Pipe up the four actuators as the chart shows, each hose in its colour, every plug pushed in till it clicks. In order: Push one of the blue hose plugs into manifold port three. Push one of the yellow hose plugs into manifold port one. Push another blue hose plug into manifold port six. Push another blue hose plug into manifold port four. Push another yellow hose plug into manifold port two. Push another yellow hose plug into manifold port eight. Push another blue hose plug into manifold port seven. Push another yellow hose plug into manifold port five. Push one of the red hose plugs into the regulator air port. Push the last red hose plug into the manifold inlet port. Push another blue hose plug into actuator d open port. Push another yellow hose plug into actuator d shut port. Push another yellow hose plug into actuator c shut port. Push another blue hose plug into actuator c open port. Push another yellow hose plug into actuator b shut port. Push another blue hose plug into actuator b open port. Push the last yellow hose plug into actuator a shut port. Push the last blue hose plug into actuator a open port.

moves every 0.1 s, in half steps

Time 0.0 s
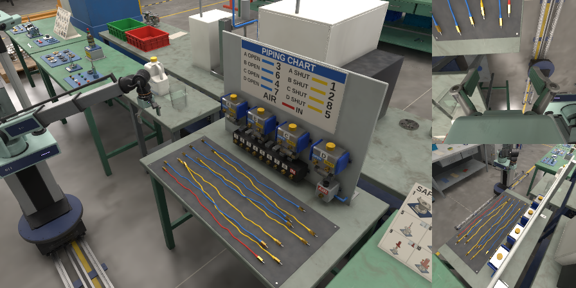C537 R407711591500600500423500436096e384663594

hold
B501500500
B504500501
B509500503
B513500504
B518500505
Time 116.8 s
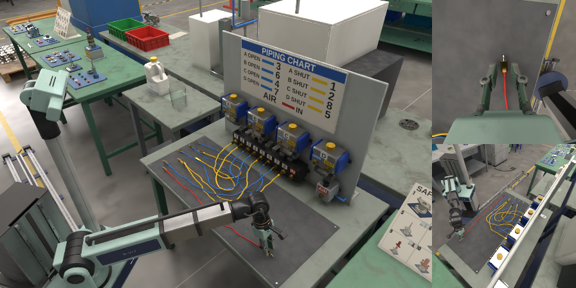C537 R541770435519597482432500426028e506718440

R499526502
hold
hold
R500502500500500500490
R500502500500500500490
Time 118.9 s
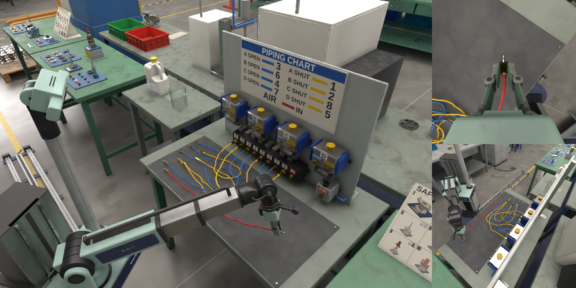C537 R552751446525596491469500405014e513703444

R570482569501450498500
R573490569501450498500
R571498570500450500500
R571502570500450500500
R571504570500450500500
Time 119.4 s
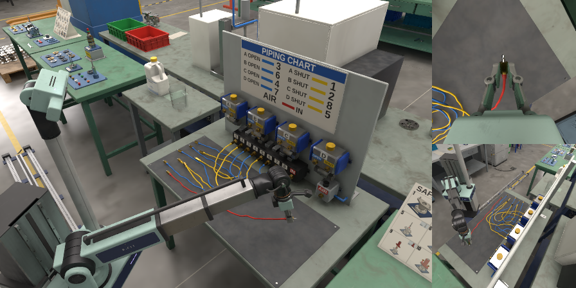C537 R566750459526596500502500400014e526701452

R571506570501450498500
R571508568501448498500
R571512568501448498500
R573516566501450498500
R573520566501450498500
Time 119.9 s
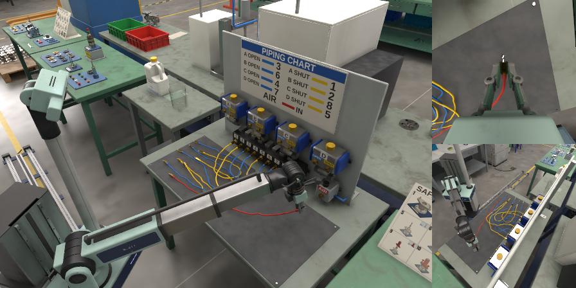C537 R579752471525596509533500406014e541702460

R571526565501450498500
R569530563500450500500
R569534561500456500500
R568534559500466500500
R558530552501478498500
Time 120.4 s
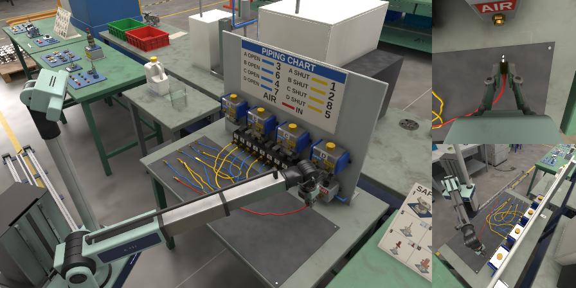C537 R594758484521596517562500421014e557706467

R546526541
R531518526
hold
hold
hold
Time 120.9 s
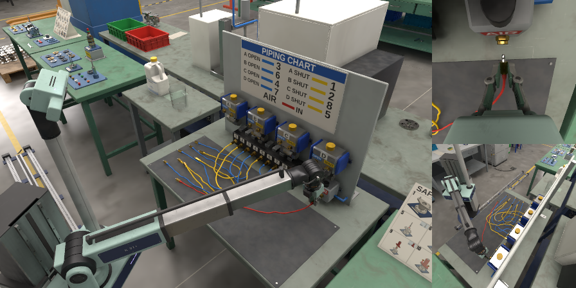C537 R599761489521596518564500423014e563710471

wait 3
R506500505
R512498510499498502500
R518498515
R520498517
R518500515
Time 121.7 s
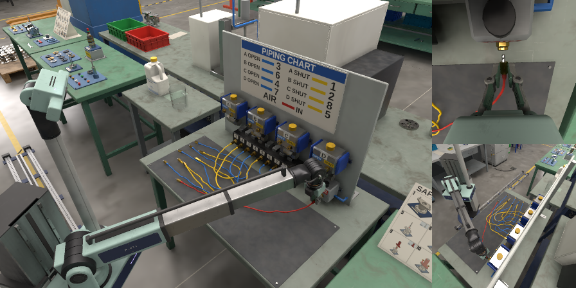C537 R601761490520596518565500424014e566709473

R518500515
R517500514
R515500513501500498500
R514500512
hold
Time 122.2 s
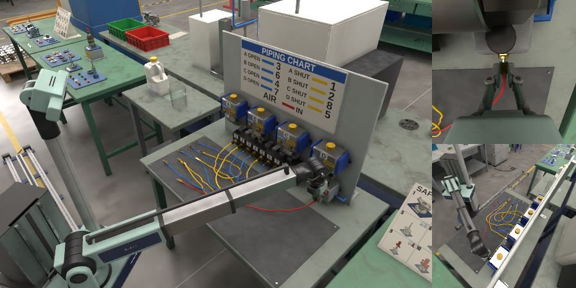C537 R604761493520596518565501424014e569709475

hold
hold
R512500507
R515500510501500496500
R520500514
R520500517
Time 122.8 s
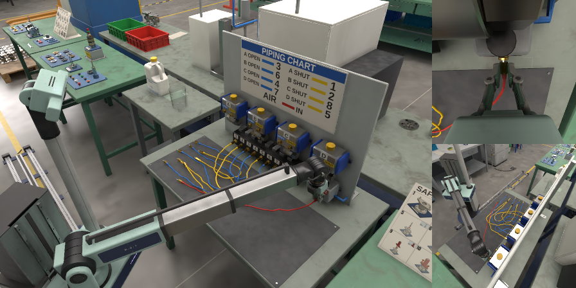C537 R604761493520596517565500424014e569709476

hold
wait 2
R509500505503500497500
R503500500501500498500
R500500497
R498500496
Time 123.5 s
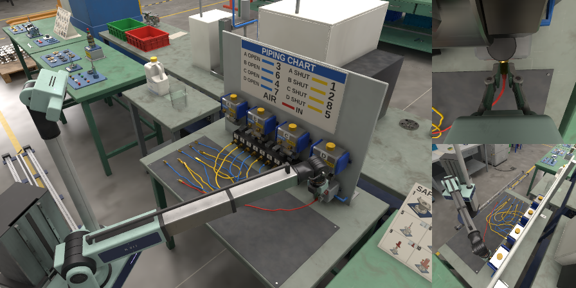C537 R605761494520596517565500424014e570709476

R495500496
hold
hold
R497498497499500502513
hold
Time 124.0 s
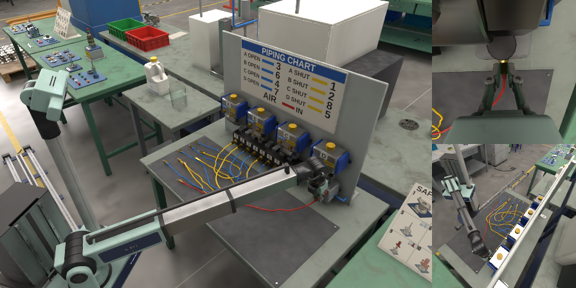C537 R605761494521596518565500424014e569709476

hold
R497498497500500500500
hold
hold
R497490497
R491472492
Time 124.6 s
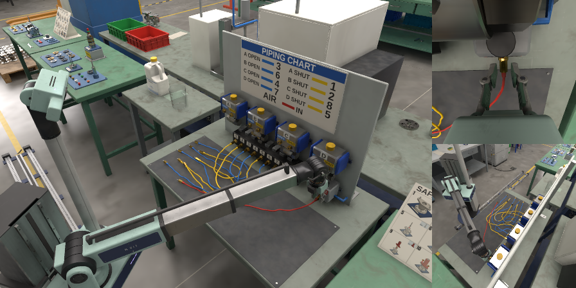C537 R604760493521596517565500424028e569709476

R479448485500496500500
R464424478500488500500
R436420483500478500500
R405432498500468500500
R378452518500460500500
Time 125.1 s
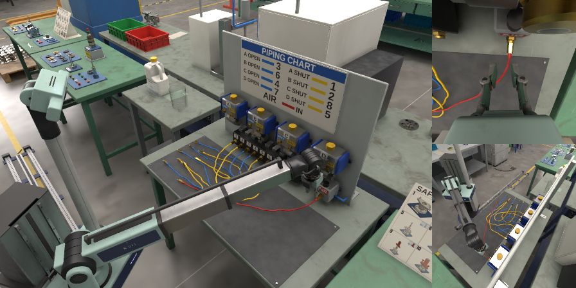C537 R593747491519596520573500432028e561698472

R364470532500456500500
R359482541499454502500
R356490544499452502500
R356496547499452502500
R355498548500452500500
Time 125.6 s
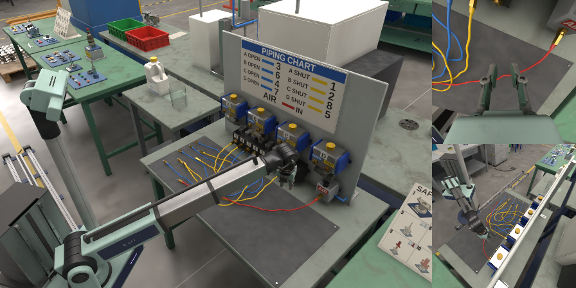C537 R566744499512596524591499458028e539695476

R355498548500454500500
R355500548502454501500
R355500548500454503500
R357502549500452503500
R357502549499452502500
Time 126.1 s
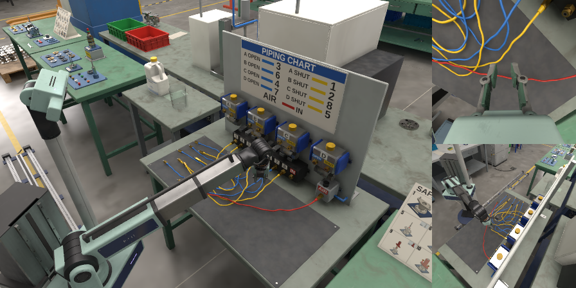C537 R538744509503596526599500489027e516695482

R357502549500452500500
R355502548500454500500
R356502547500454500500
R357504549499454502500
R357504549499452502500
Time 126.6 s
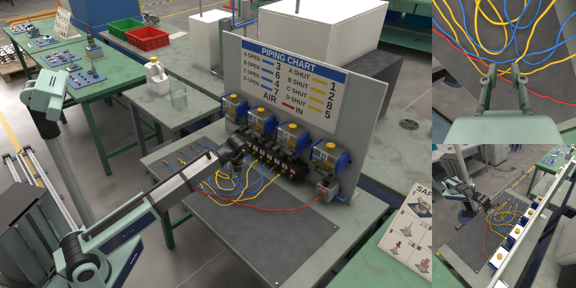C537 R513744517496597526599499517027e494696490

R357504549500452503500
R356504547502452501500
R356504547502454501500
R356506547500454500500
R356510547500454500500
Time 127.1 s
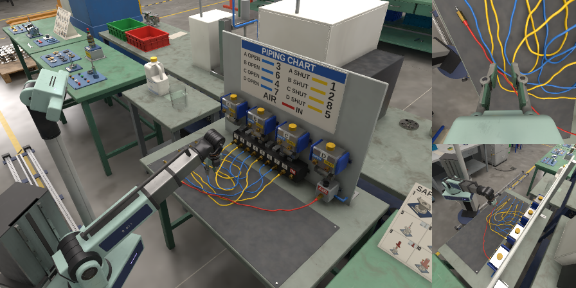C537 R482745528487597523587500550027e473697498

R358514548500454500500
R358522548499454502500
R359532546499452502500
R370544543499454502500
R388558537502458501500
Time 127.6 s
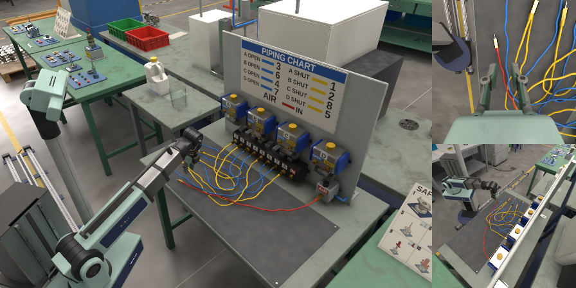C537 R455751537481597517567500574027e452702508

R417566527502466501500
R446564517502476501500
R471552510
R488532505500492500500
hold
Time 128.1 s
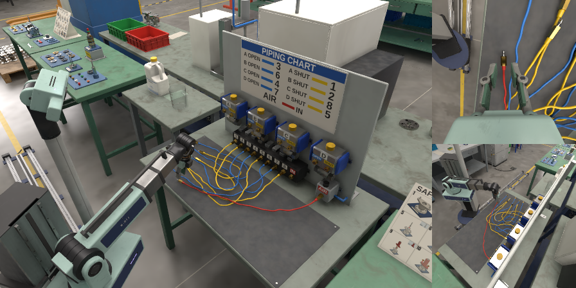C537 R446761540479597515556500583028e444711512

hold
hold
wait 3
R498516499500504500500
R498532499500506500500
R498550499500506500500
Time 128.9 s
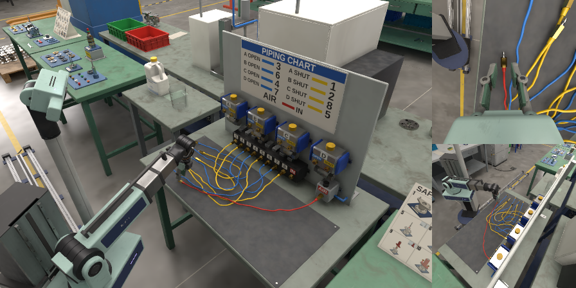C537 R446764540479597515557500582027e443713512

R498556499500506500500
R498552499
R498540499
R500524500
R500512500
